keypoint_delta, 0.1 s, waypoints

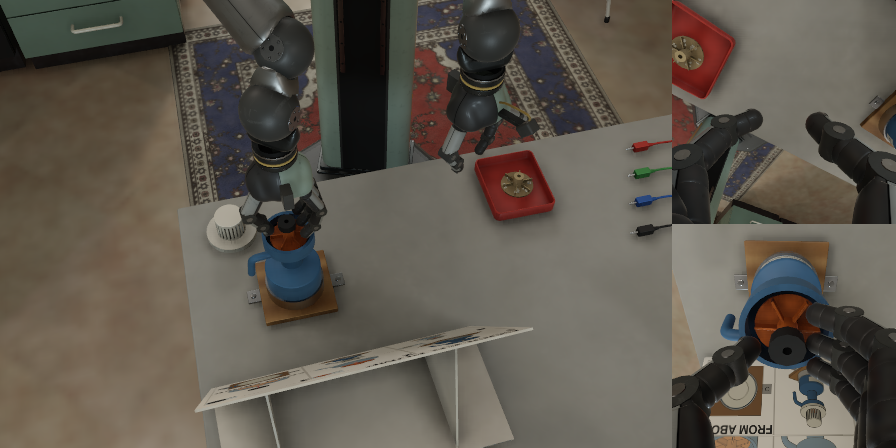R -108 943 696, 0 100 0, 95 0 30, 33, tips 0 -27 145, 23 24 147, 0 24 147, -23 24 146. L 169 903 785, 0 100 -1, -75 -1 -67, 31, tips 0 25 145, 23 -102 129, 0 -23 146, -23 -100 132. Base. Camera 1135, -3 81 59, 100 3 0

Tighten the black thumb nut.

R502500499513500477486500521t500499500i500499500m500500500r500499500 L500500501496500497503500503t500500500i500500500m500501500r500496496 B500500500
